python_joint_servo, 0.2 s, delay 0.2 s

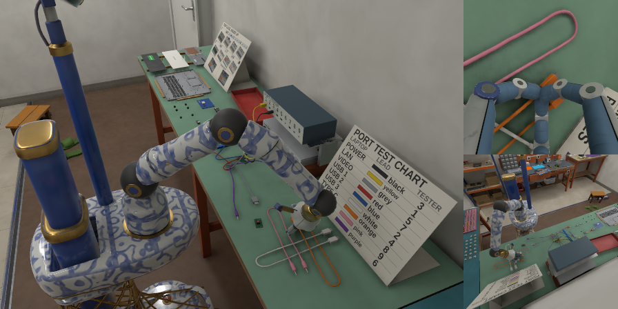R joints 29 48 -5 88 35 67 -81, 513 -149 815, 4 54 -84, 89 37 28, 0, tips 0 -8 133, 5 3 131, -8 6 134. Torso joints 473. Base. Camera 26 -916 1722, 27 77 -57, 94 -35 -3
arm.servo_j([0.511, 0.840, -0.090, 1.528, 0.617, 1.167, -1.410])
arm.gripper.move(0.000)
arm.move_thumb(0.000, -0.008, 0.133)
arm.move_index(0.005, 0.003, 0.131)
arm.move_middle(-0.008, 0.006, 0.134)
torso.move(0.473)
base.move(0.000, 0.000, 0.000)

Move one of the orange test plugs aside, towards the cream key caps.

arm.servo_j([0.510, 0.814, -0.092, 1.526, 0.609, 1.191, -1.394])
arm.gripper.move(0.006)
arm.move_thumb(0.000, 0.007, 0.121)
arm.move_index(-0.011, -0.007, 0.117)
arm.move_middle(0.011, -0.006, 0.115)
